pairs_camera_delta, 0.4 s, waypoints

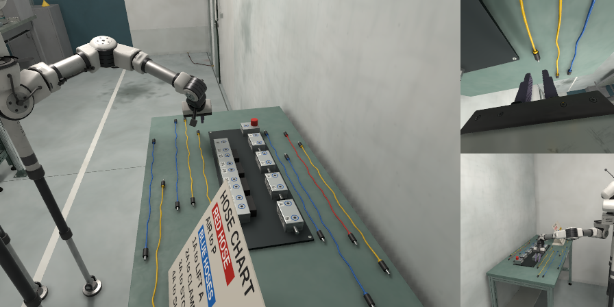R -134 -138 1265, -5 38 92, -99 10 -10, 22. Base. Camera 648, -2 -84 -55

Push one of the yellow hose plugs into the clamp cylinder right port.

position x=-4 y=+46 z=+34 rotation rx=-0.1 ry=-1.6 rz=-1.0
